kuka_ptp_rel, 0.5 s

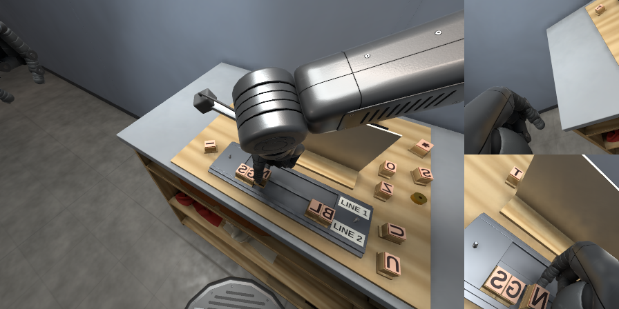R joints 132 16 -106 121 93 -86 128, 380 -22 933, -15 7 -99, 88 -44 -16, 14, tips 15 26 124, 15 67 125, 6 45 62, -10 43 56, -22 42 51. L joints 149 83 -96 110 100 -94 19, 391 398 1106, 0 0 -100, -98 17 0, 25, tips 15 -19 124, 15 -75 125, 6 -43 74, -10 -40 66, -21 -39 59. Torso joints 193. Base. Head 7 42. Camera 148 12 1270, 63 9 -78, 12 -99 -2

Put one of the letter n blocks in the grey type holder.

R: PTP_REL {A1 -2.00, A2 -1.20, A3 -1.52, A4 -0.10, A5 -2.49, A6 1.01, A7 1.58}
R: GRIP(0.0)
L: GRIP(25.1)
